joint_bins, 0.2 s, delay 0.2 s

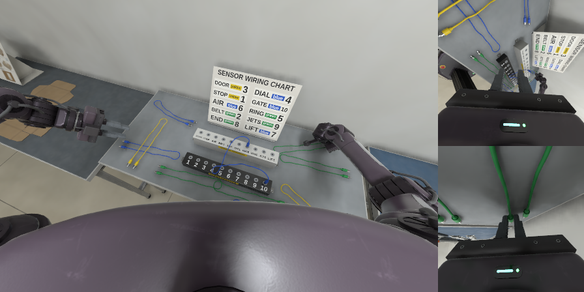R joints 27 48 -38 57 -27 -66 128, 510 -610 26, 6 -70 -71, 100 10 -1, 12. L joints 53 91 -62 99 -58 37 -35, 446 365 249, 22 -65 -73, 55 -53 65, 28. Torso joints 874. Base. Head 0 60. Camera 122 0 708, 49 0 -87, 0 -100 0

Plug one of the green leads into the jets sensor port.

119 141 142 149 95 135 116 0 128 127 128 127 127 128 128 66 128 128 128 128 128 128
